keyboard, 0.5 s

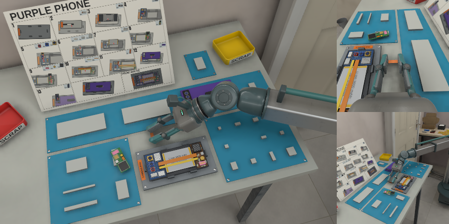R -68 794 423, -84 50 -21, -24 0 97, 25. Base. Camera 813, -3 85 53, 100 4 0

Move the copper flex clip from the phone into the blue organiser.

> f1 z15
